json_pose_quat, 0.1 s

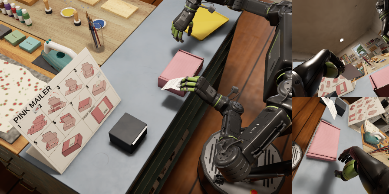R 475 -178 994, -11 -15 -98, 55 81 -19, 35, tips 15 22 124, 21 71 125, 4 72 125, -13 72 122, -27 75 109. L 415 140 1027, 90 -23 -37, -36 9 -93, 0, tips 15 -41 124, 22 -51 126, 4 -53 125, -12 -47 121, -27 -49 110. Base. Camera 341 941 1955, 18 -59 -79, -96 -28 -1
{"right": {"position": [0.475, -0.178, 0.994], "rotation": [0.028, -0.294, -0.951, 0.089], "gripper": 0.035, "thumb": [0.015, 0.022, 0.124], "index": [0.021, 0.071, 0.125], "middle": [0.004, 0.072, 0.125], "ring": [-0.013, 0.072, 0.122], "little": [-0.027, 0.075, 0.109]}, "left": {"position": [0.415, 0.140, 1.027], "rotation": [0.344, -0.507, 0.653, -0.444], "gripper": 0.000, "thumb": [0.015, -0.041, 0.124], "index": [0.022, -0.051, 0.126], "middle": [0.004, -0.053, 0.125], "ring": [-0.012, -0.047, 0.121], "little": [-0.027, -0.049, 0.110]}, "base": [0.000, 0.000, 0.000]}

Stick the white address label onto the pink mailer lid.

{"right": {"position": [0.475, -0.179, 0.994], "thumb": [0.015, 0.021, 0.124], "ring": [-0.013, 0.073, 0.122]}, "left": {"position": [0.407, 0.086, 1.025], "rotation": [0.345, -0.507, 0.653, -0.444], "thumb": [0.018, -0.057, 0.117], "index": [0.020, -0.039, 0.121], "middle": [0.004, -0.048, 0.122]}}
